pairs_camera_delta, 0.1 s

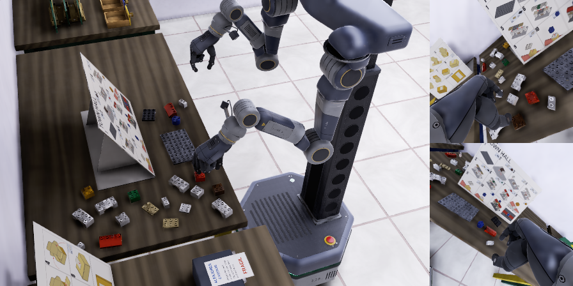R -46 -276 1827, -1 72 69, -94 22 -25, 21, tips 16 21 124, 16 71 125, 6 44 73, -10 40 65, -21 39 59. L -23 81 1569, -1 72 69, 94 -23 25, 28, tips 15 -16 124, 15 -75 125, 6 -44 73, -10 -40 65, -21 -39 59. Base. Camera 1243, 1 -72 -69

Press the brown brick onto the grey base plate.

R: position x=+0 y=+0 z=+0 rotation rx=+0.0 ry=+0.0 rz=+0.1 grip=+12 thumb thumb_x=-1 thumb_y=-8 thumb_z=+1 index index_x=-1 index_y=+10 index_z=+1 middle middle_x=+0 middle_y=+0 middle_z=+1 ring ring_x=+0 ring_y=+0 ring_z=+1 little little_x=+0 little_y=+0 little_z=+1 | L: position x=+15 y=+18 z=+15 rotation rx=+0.2 ry=-0.6 rz=+0.0 grip=+5 thumb thumb_x=+0 thumb_y=+2 thumb_z=+0 index index_x=+0 index_y=-6 index_z=+0 middle middle_x=+0 middle_y=+0 middle_z=+2 ring ring_x=+0 ring_y=+0 ring_z=+1 little little_x=+0 little_y=+0 little_z=+1
